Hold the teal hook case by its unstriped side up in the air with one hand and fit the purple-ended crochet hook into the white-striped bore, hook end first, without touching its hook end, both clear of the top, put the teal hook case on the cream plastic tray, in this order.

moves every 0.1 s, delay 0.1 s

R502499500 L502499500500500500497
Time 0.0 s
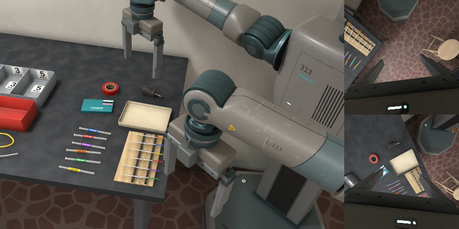C542 R486658468500600500569500428128e499617548 L521656351500600500569500428128e597601316

R500500500500502500500 L501500502500503500500
R498502500500505500500 L499502504500509500493
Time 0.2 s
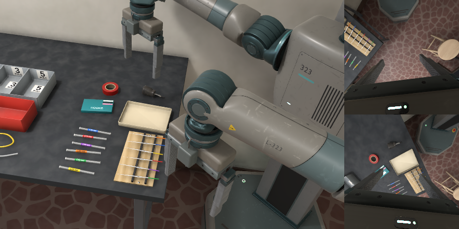C542 R486658468500600500569500428128e499617548 L521656351500600500569500428125e597601316

R494505501500512500500 L497505509500519500500
R490509502500519500500e497509498 L494509515500530500490
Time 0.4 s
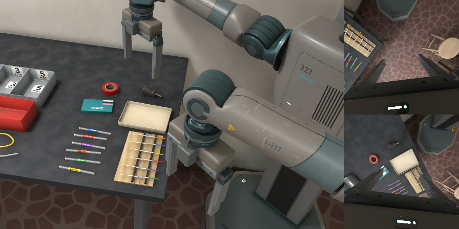C542 R485659468500600500567500426128e499617548 L520656352500600500565500424118e597601316

R486513503500526500500e497513499 L492513521500542500500
R482517504500532500500e497514499 L490516525500552500490
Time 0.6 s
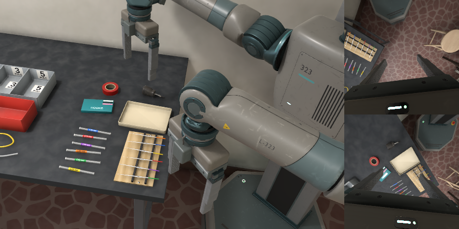C542 R484660468500600500558500419128e499618548 L519658354500600500551500414108e595603317

R480518504500536501500 L488518528500558500500
R479519504500538501500 L488518529500561501489
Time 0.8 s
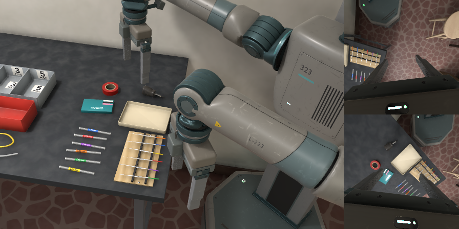C542 R480664469501600500542500409128e498620548 L517661358501600500523500403098e592605319

R479519503500538501500 L488518530500562501500e479517519
R478519503500538501500 L488519530500562501490e479517520
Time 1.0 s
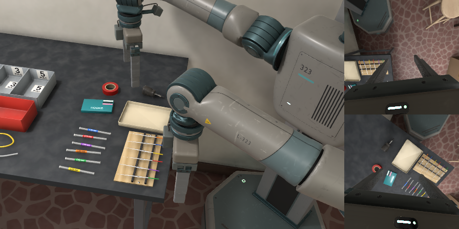C542 R477667469500600500522500402128e498622548 L514664363500600500489500401087e588608321

R478519503500538500500 L488519530500562500500e479516522
R478519504500538500500 L487519530500562500490e479517523
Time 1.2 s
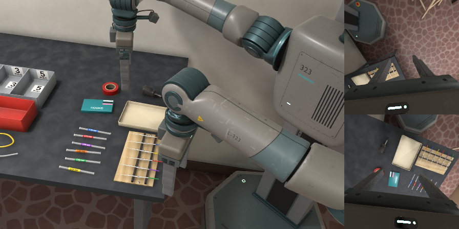C542 R473670469500600500500500400128e498623548 L512667368500600500455500411077e585611324

R478520504500538501500 L487519530500562500500e480516524
R478519504500538501500 L487518530500562500490e482515524
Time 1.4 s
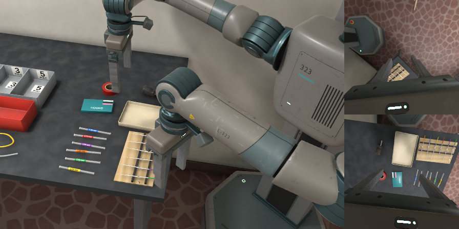C542 R469674470501600500478500402128e498623548 L509671373501600500427500432067e582613327

R479520504500538501500 L488518530500562501500
R479519504500539501500 L488518530500562501489
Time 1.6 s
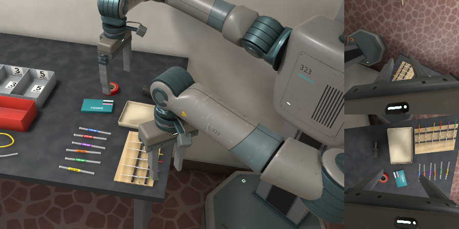C542 R465677470501600500458500409128e498624547 L507674377501600500408501461057e578616331

R478519504500539501500 L488519530500562501500
R478519504500538501500 L488519530500562500490
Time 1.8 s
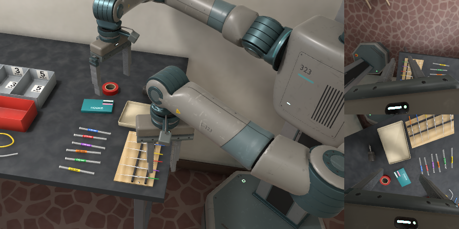C542 R461680471501600500439501421128e497624547 L504677382500600500400500495046e575618335

R478519504500538501500 L487518529500562500500e484512529
R479519503500537501500 L488519530500562500491e485512529
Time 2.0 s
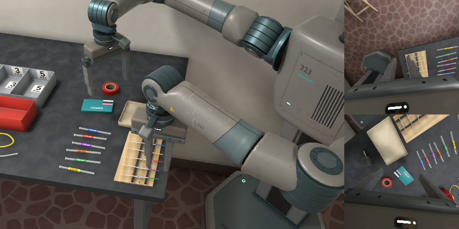C542 R457684471501600500423501436128e497624546 L502680387500600500405500530036e572621339

R480520503500535501500e494503493 L488519530500562501500e485511529
R482521502500532501500 L488520530501561501496e486514529
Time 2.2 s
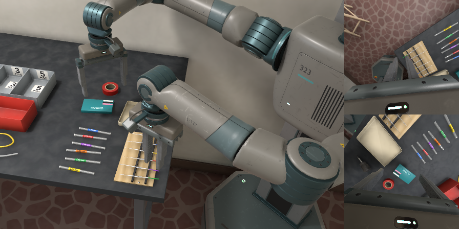C542 R454687472500600500411501454128e496624545 L499683392501600500421501561027e570623343

R484523503500528501500 L488523528501559501500e486515530
R487524503500524501500 L489526527500556500500
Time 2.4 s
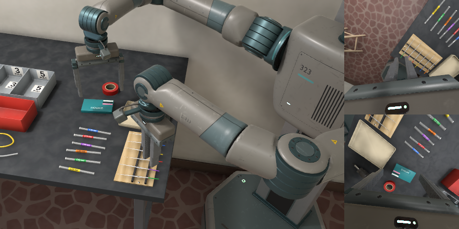C542 R450691472500600500404500471128e495625544 L497687397500600500446500584023e567625347

R489524502499520501500 L490528524500550501500
R492522502499516500500 L492528521500543501500
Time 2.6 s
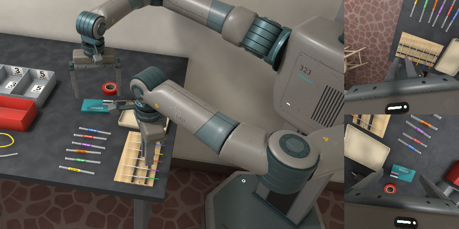C542 R448695472500600501401500485128e495625543 L494692401501600500475500597023e565627352

R494517501500512500500 L494525515500533501500
R497513500500508500500 L496519511500524500500
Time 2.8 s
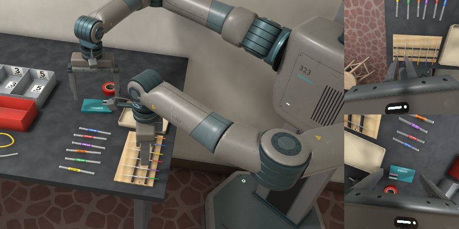C542 R446699472500600500400500494128e494626543 L493696404500600500499500600023e563630356

R498507500500505501500 L498512506500515500500
hold
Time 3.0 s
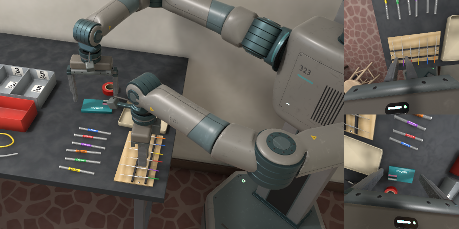C542 R446701472501600500400501498128e494626542 L491700406500600500512500599023e563633358

hold
hold
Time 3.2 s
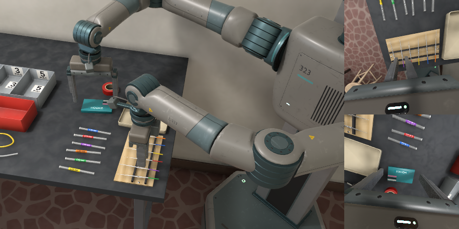C542 R445702472500600500400500500128e494626542 L491701406501600500517500599023e562634359

hold
hold
hold
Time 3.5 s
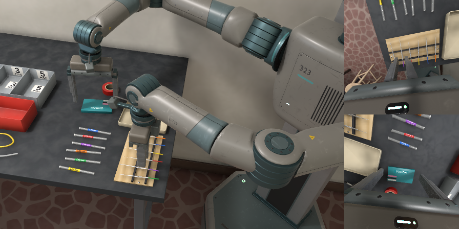C542 R445702472500600500400500500128e494626542 L491701406500600500517500599023e562634359

R502498500 L502498500
R503497500 L503498500
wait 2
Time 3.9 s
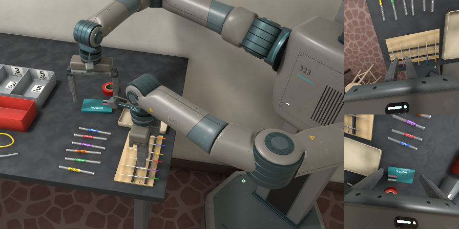C542 R446702472500600500400500500128e494627543 L491701406500600500517500599023e562634359

hold
R501499500 L502499500500500501497
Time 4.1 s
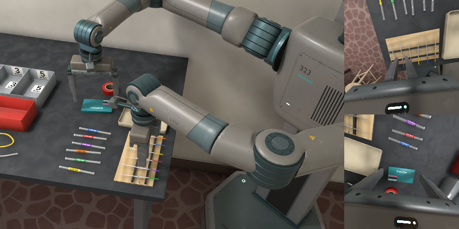C542 R446702472500600500400500500128e494627543 L492700406500600500517500599023e562634359

R501503500 L501503500
R501507500 L500507501
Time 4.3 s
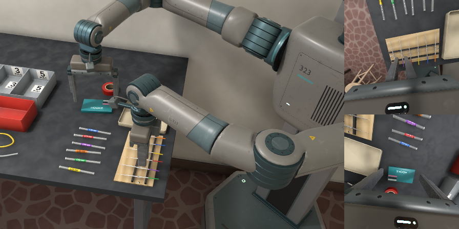C542 R446702473500600500400500500128e494627543 L492700406500600500517500599020e562634359

R501515501 L498515502
R501521502500499500500 L497520503501500500500
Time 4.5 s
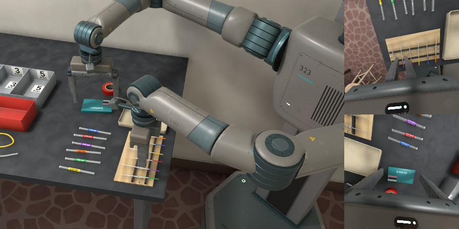C542 R446703472500600500400500500128e494627543 L491702406500600500517500599020e562634358

R501523502 L498523502
R502521501 L499521501
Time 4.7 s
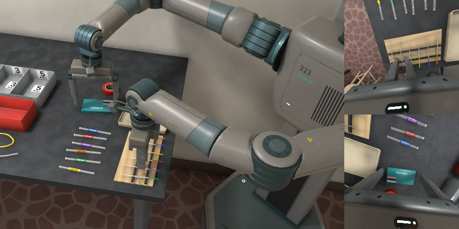C542 R445707473500600500400500499128e494627542 L491706407500600500517500599020e562636360

R501515500500500500500 L501516500e499509505
R502510500 L502510500e500504503
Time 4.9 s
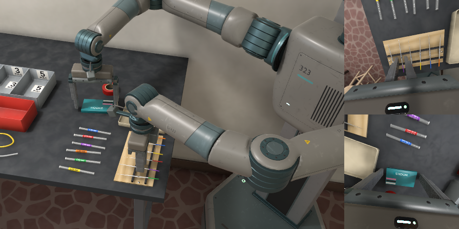C542 R446711473500600500400500499128e493628542 L490709407500600501516499599020e562639360

hold
hold
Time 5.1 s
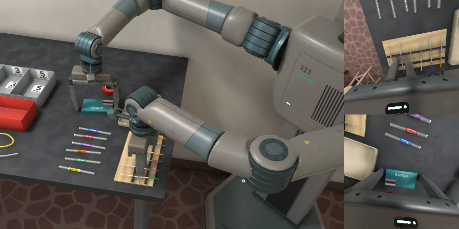C542 R445712473500600500400500499128e493627542 L490711407500600500516500599020e562640360

L501500500
hold
